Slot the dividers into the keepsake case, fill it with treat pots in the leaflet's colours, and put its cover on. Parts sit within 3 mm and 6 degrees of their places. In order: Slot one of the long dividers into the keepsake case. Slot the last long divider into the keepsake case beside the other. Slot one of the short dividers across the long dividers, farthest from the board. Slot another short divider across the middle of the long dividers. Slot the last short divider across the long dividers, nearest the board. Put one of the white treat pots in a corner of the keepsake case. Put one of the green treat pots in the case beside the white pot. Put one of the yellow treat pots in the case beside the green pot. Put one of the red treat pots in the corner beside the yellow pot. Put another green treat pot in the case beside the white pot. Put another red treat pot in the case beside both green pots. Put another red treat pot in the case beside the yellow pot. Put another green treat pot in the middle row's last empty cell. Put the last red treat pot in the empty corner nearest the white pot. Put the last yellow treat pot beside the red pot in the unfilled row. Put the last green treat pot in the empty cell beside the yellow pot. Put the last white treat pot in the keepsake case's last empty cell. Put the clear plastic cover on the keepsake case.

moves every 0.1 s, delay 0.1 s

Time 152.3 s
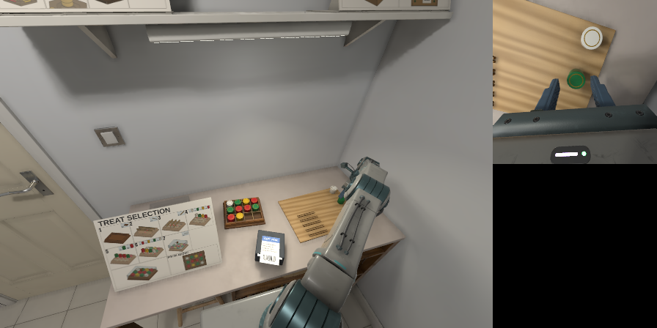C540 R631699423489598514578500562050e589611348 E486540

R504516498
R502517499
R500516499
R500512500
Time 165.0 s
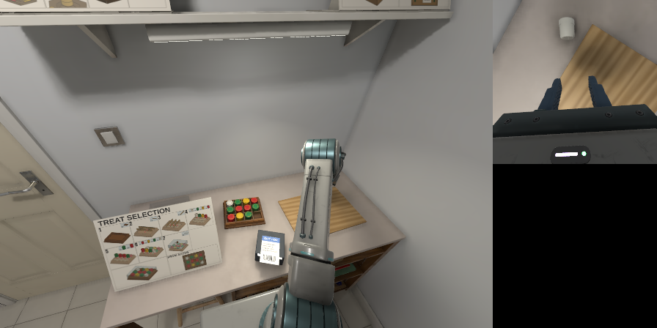C540 R607693436522593531580501440043e553586360 E486540

R520523536514501489500
R520522534514501490500
R515516527511500492500
R510511519508500494500
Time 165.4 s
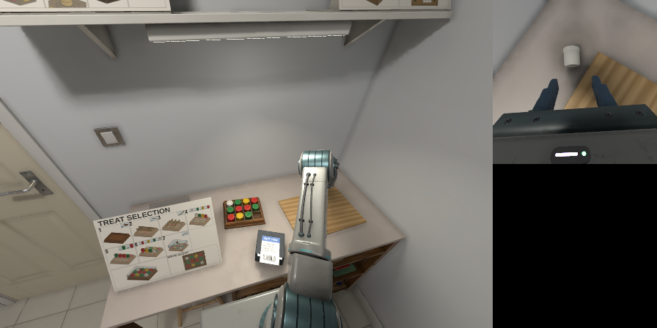C540 R614702449534582545580500440054e555600364 E486540

R505504510505500496500
hold
R500499501
R500500500
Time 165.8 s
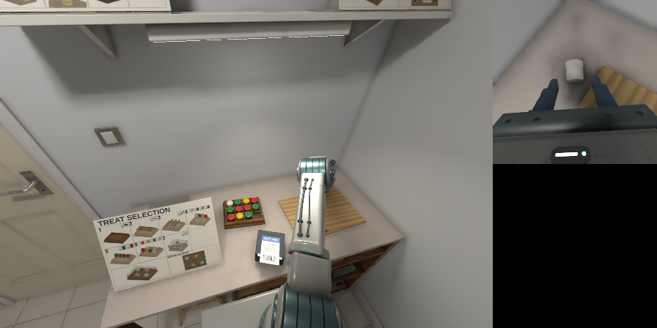C540 R617705454539577551580500440054e555607366 E486540

hold
R502502502
R505507506500501500500
R508513510
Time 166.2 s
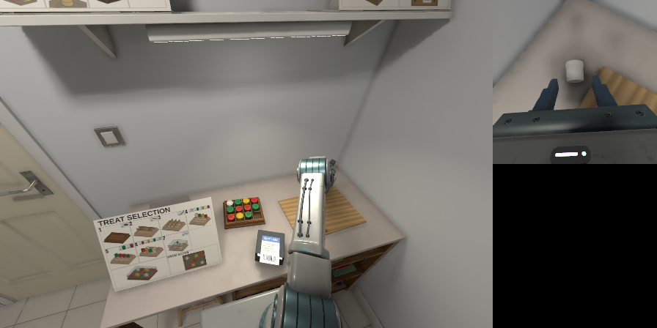C540 R618706455539577551579500439054e555609366 E486540

R509518513
R510519513
R508517511
R505511508
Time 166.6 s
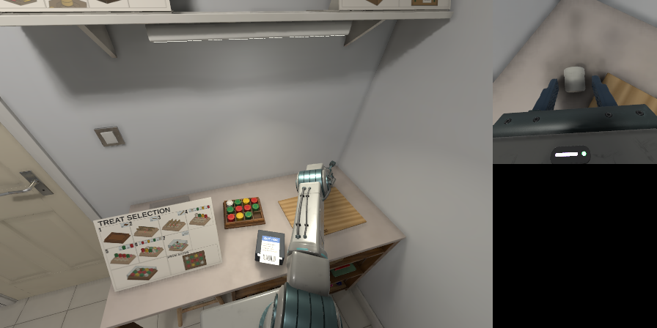C540 R621713459539577551579500439054e557620366 E486540

R502505504
hold
hold
hold
hold
